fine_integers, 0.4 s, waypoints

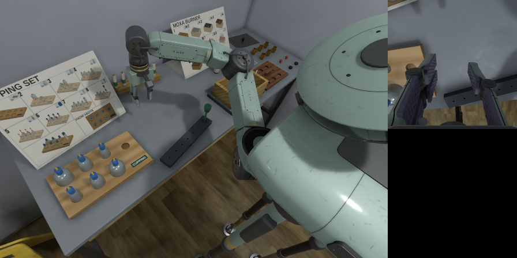R 706 91 1001, 0 0 -100, -15 -99 0, 46. Base. Camera 164 408 1610, 39 -48 -79, -68 -73 11
70561,9111,100131,-31276,2414,-37,4578,0,0,0

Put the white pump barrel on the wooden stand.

73412,-5932,100628,-30990,5112,-8,4579,-4,-3,0
